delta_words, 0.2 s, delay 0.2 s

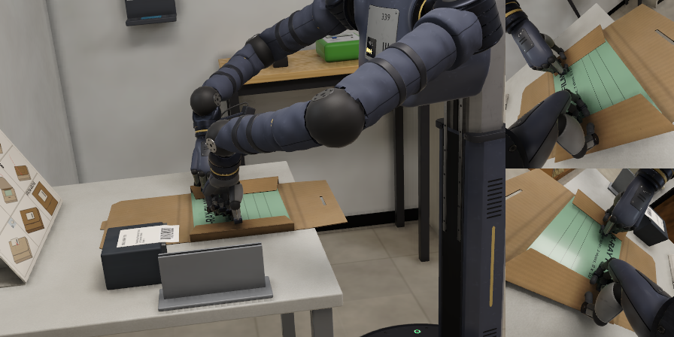R -133 607 1542, 0 97 24, -2 24 -97, 6, tips 18 33 107, 18 65 107, 6 44 74, -10 41 66, -21 39 59. L -90 609 1346, 6 97 -24, 25 -25 -94, 5, tips 18 -33 105, 18 -63 107, 6 -44 67, -10 -41 60, -21 -40 54. Camera 616, -3 34 94, 100 9 0

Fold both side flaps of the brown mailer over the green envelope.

R left 1 down 4 away 1 tipaway 1 close 6t501510495i502490496m500500495r500500495l501501496 L down 3 near 2 tipaway 0 close 3t500499500i501504499m500499500r500500500l500500501
